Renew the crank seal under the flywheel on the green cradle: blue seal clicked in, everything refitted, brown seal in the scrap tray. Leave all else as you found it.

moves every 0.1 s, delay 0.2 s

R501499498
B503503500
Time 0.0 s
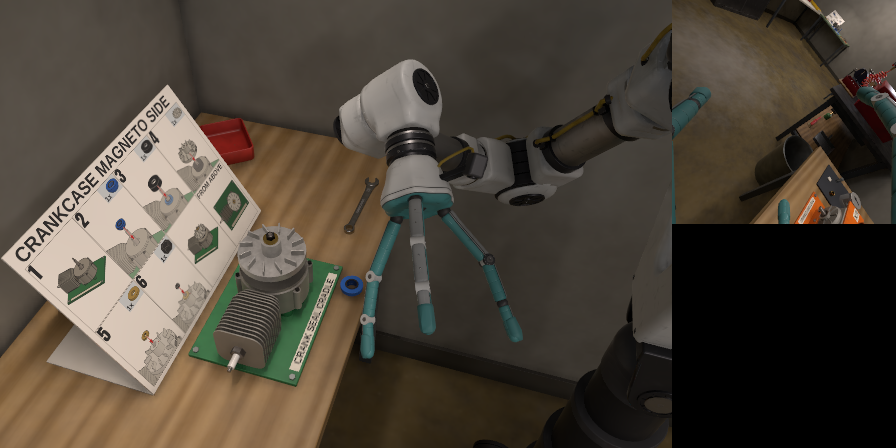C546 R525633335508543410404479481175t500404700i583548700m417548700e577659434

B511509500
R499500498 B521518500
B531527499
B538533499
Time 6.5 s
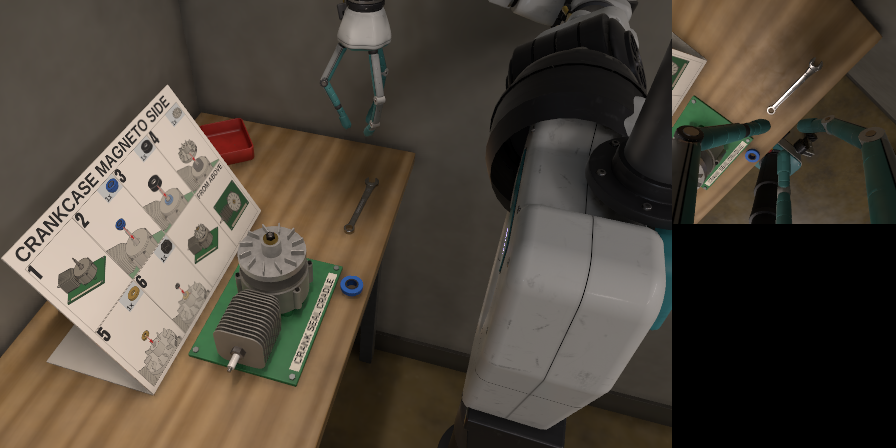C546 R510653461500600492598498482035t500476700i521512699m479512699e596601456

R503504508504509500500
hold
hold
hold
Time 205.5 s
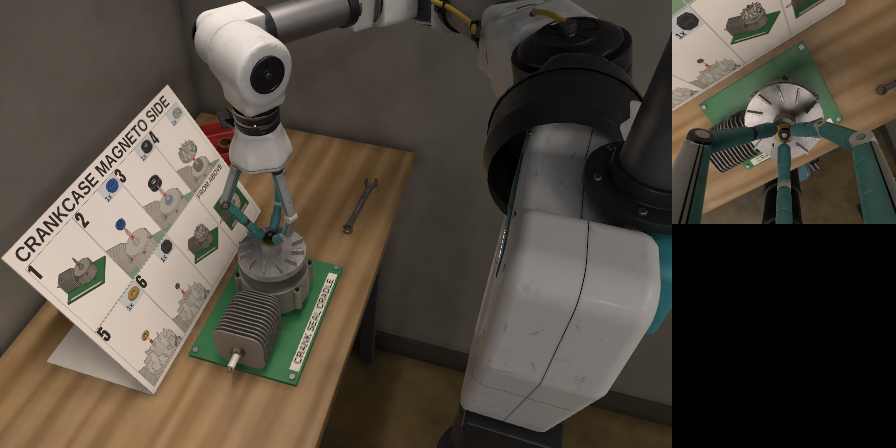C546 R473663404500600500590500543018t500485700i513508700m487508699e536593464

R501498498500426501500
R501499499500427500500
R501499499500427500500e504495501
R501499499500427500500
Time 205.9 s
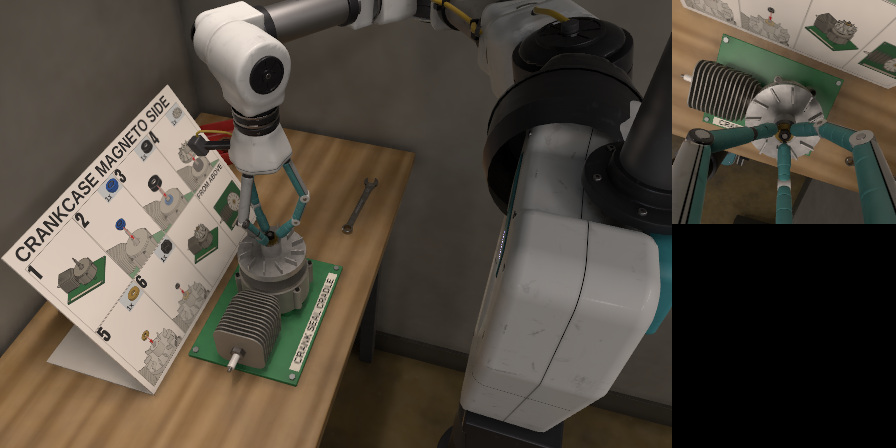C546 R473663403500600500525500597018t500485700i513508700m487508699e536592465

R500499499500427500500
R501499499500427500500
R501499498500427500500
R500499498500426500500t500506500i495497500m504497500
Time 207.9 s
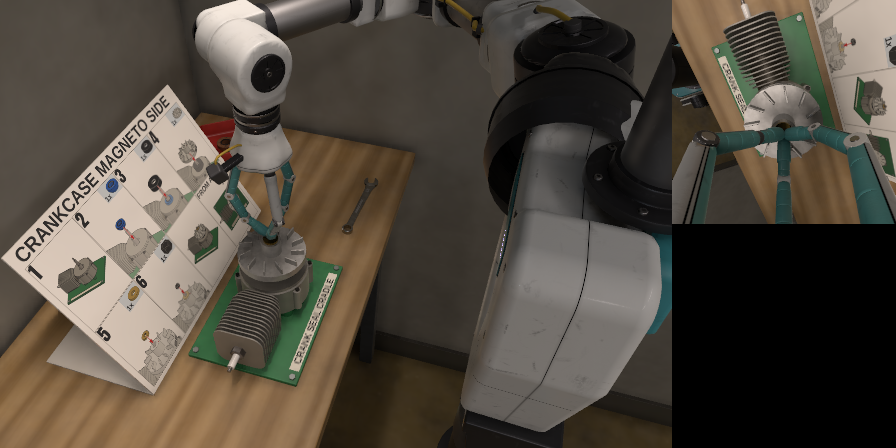C546 R473663404499600500481500598001t500494698i505504698m493504698e536592465

R501501497500575500500
R501501497500574500500
R501501497500574500500
R501501497500574500500
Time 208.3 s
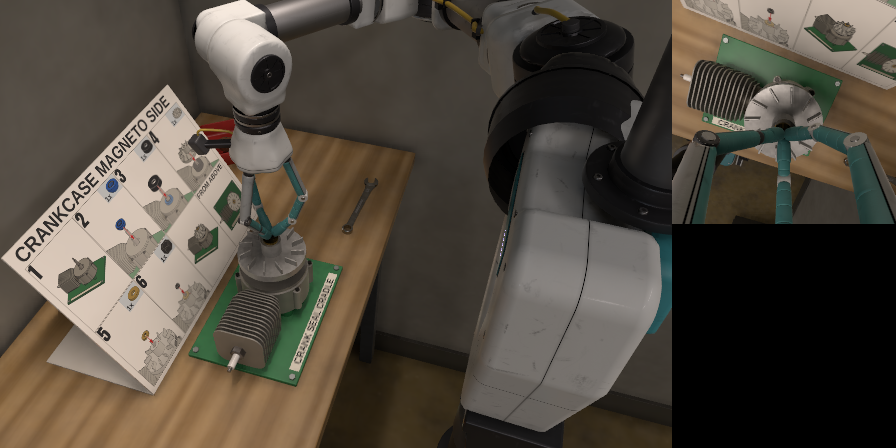C546 R473663404500600500563500577001t500494698i505504698m493504698e536592464

R501501497500574500500e504501501
R500501497500574500500
R500501498500574500500
R500501498500575500500
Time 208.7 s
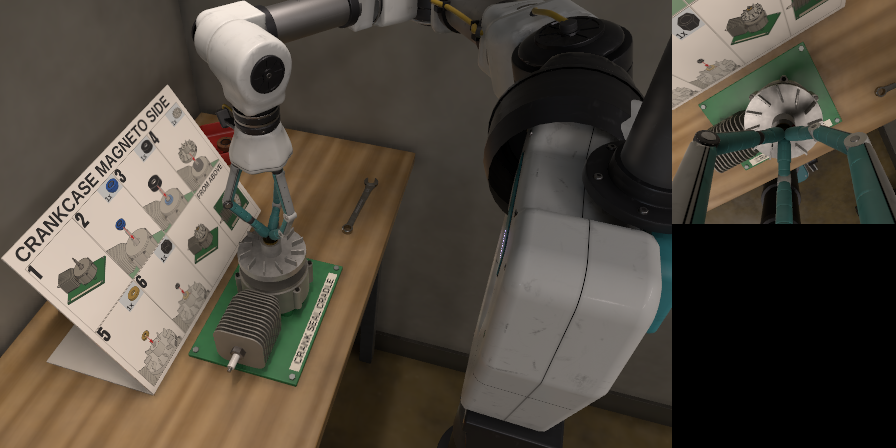C546 R473663404500600501600500491001t500494697i505504698m493504698e536593464

R500501498500575500500
R500501498500574500500
R500501498500574500500e505501501
R500501498500574500500
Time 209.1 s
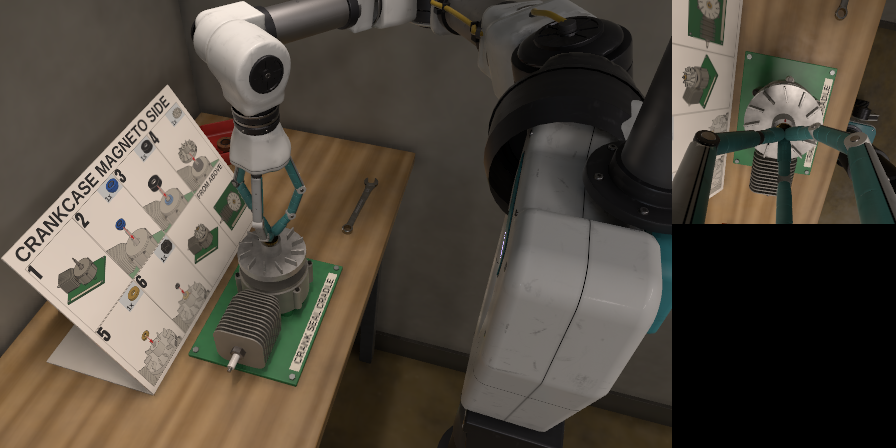C546 R473663404501600500557500418001t500494697i505504698m493504698e536595464

R500501498500575500500
R500501498500562501500
R500501498500538501500
R500501498500517500500
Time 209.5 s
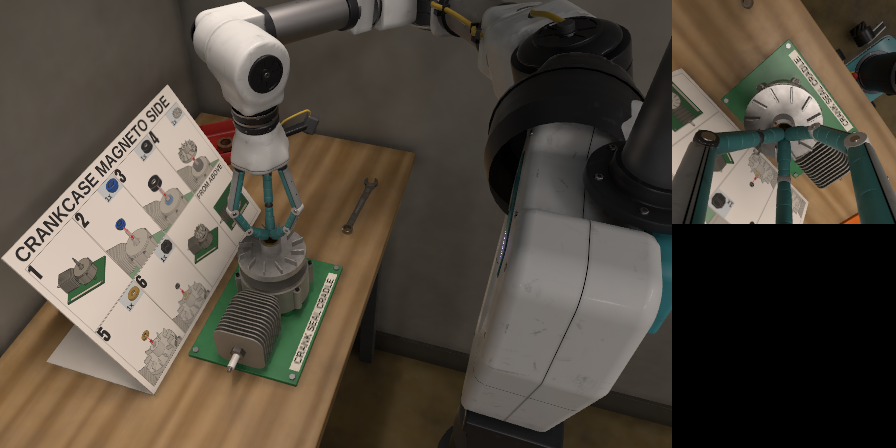C546 R473663404501600500476500403001t500494698i505504698m493504698e536596464

hold
hold
hold
R500499499500500500500
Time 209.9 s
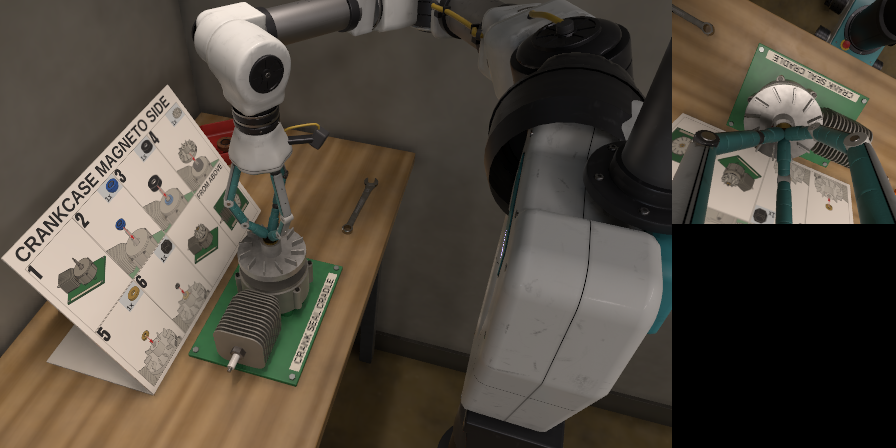C546 R473663404501600500463500407001t500494698i505504698m493504698e536596464

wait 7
Rt500509497i488492495
Rt500507498i490494496m509495497
R500500498t500500499i497498499m503498499
Rt500494501i505502501m496502501
Rt500492502i507504502m494504502
R501501499t500492503i508505502m492505503
Rt500493502m496503501
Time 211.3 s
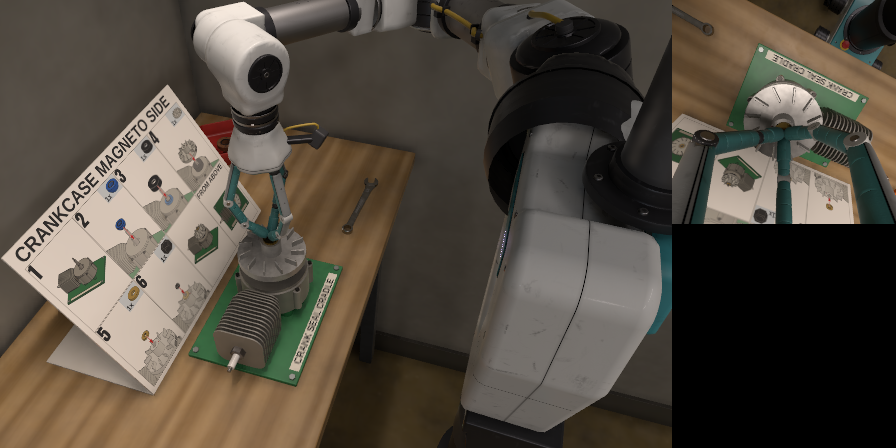C546 R473663403501600500463500407008t500490698i509505699m491505698e536596464

R501499499500485500500t500498500i502501500
R501498498500462501500i500499500
R501498498500442501500t500501500i499499500m500499500
R501499498500431500500t500501500
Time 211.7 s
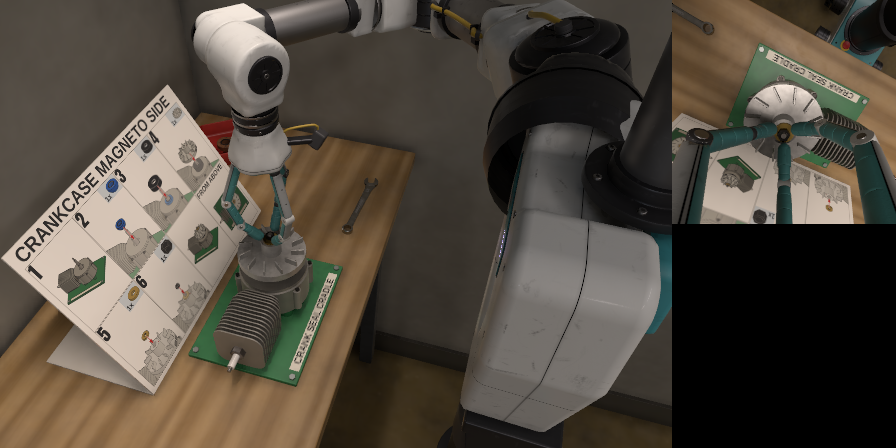C546 R473664404501600500471500404019t500484700i514508700m487508699e536596464

R500499499500428500500
R500499499500427500500e502494501
R500499498500427500500
R501499498500427500500
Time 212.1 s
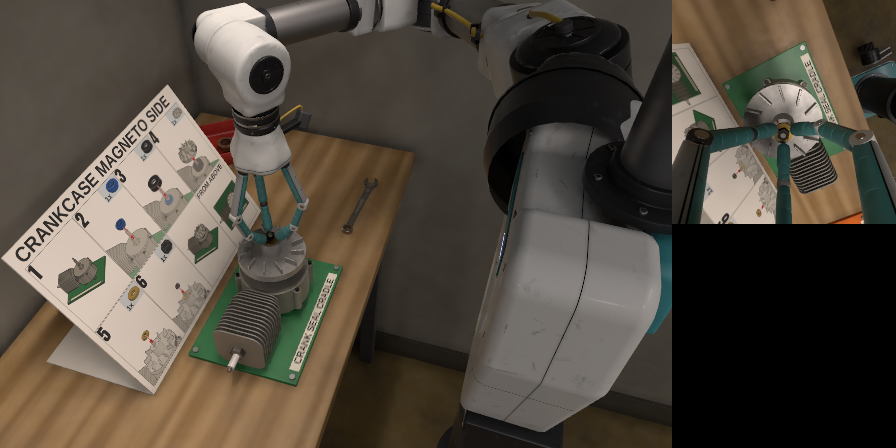C546 R473664404501600500549499413017t500485700i513507700m487507700e536595464

R501499498500427500500
R501499499500427501500
R501499499500427501500
R501499499500426501500e506494502
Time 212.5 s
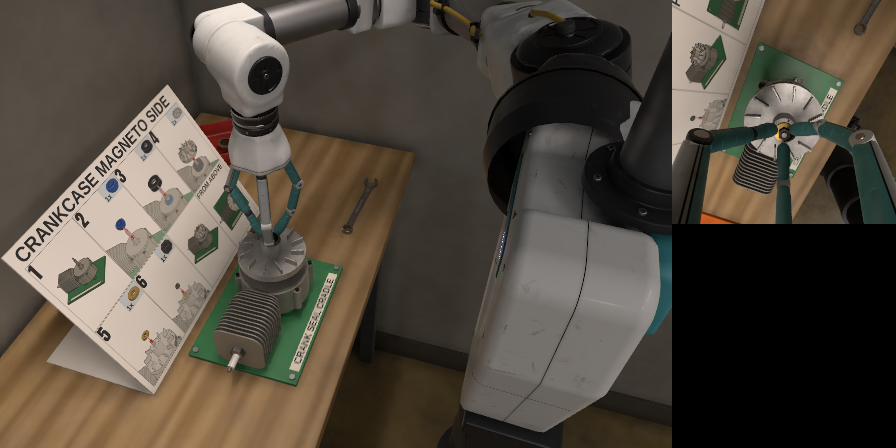C546 R473664403501600500600499492017t500485700i513507700m487507700e536594464

R501499499500426500500
R500499499500427500500
R500499498500427500500
R500499498500427500500
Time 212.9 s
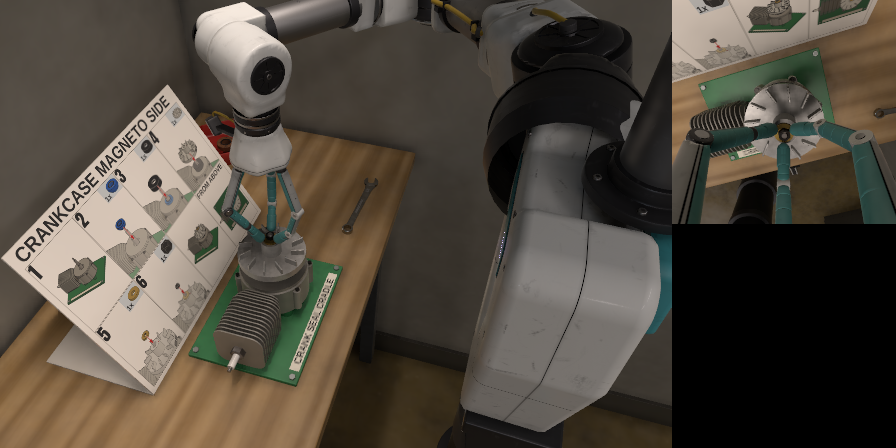C546 R473664404500600500570500571017t500485700i513507700m487507700e536593464

R501498498500427501500e504493501
R501499499500427501500
R501499499500427500500
R501499499500426500500
